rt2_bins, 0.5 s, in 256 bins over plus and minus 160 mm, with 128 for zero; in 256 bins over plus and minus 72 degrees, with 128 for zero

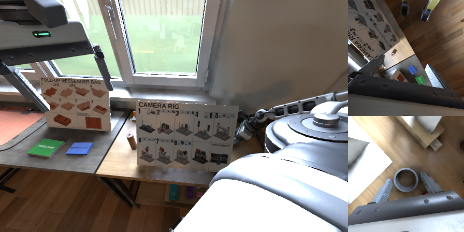R 203 -560 24, 34 8 -94, 24 -97 0, 77. L 402 -40 411, 0 0 -100, 0 100 0, 110. Base. Head -40 41. Camera 104 -54 538, 58 -48 -66, -64 -76 0

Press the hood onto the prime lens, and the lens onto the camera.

0 128 128 128 128 128 128 144 128 128 128 128 128 128 0 128 128 128 128 128
